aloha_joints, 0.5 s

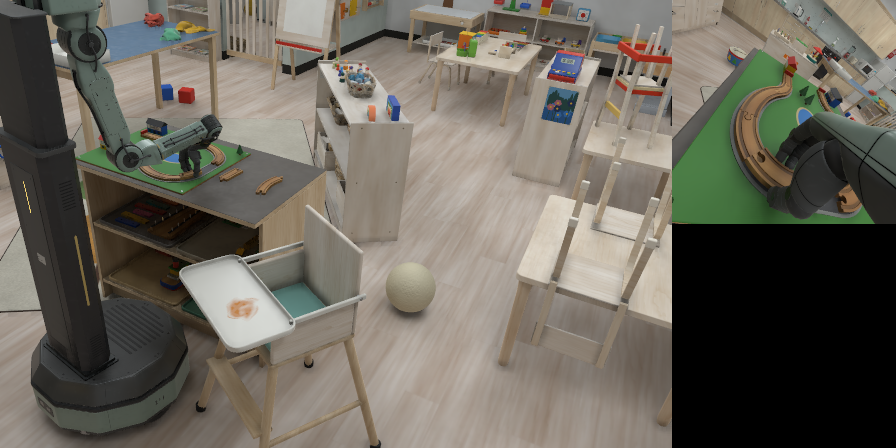R joints 11 6 96 38 -103 -85, 492 41 36, 0 0 -100, 13 99 0, 36, tips 19 27 148, 30 82 150, 8 82 150, -13 52 67. Torso joints 673. Base. Camera -897 -1673 1095, 70 49 -51, 60 -79 7
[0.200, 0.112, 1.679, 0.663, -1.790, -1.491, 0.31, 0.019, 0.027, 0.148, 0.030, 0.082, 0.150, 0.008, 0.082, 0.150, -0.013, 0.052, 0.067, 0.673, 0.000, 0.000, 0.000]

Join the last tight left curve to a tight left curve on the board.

[0.201, 0.102, 1.678, 0.661, -1.769, -1.482, 0.18, 0.020, 0.041, 0.146, 0.030, 0.075, 0.148, 0.008, 0.075, 0.148, -0.013, 0.052, 0.067, 0.673, 0.000, 0.000, 0.000]
